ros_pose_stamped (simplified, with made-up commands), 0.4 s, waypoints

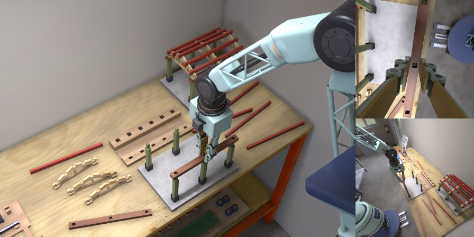R 582 90 185, 0 -1 -100, -100 -1 0, 21. Base. Camera -61 730 1379, 52 -41 -75, -60 -80 3
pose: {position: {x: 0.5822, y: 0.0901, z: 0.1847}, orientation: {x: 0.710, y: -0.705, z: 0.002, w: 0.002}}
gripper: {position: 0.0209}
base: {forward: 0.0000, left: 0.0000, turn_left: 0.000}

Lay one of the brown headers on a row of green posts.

pose: {position: {x: 0.5821, y: 0.0896, z: 0.1671}, orientation: {x: 0.710, y: -0.705, z: 0.002, w: 0.000}}
gripper: {position: 0.0000}
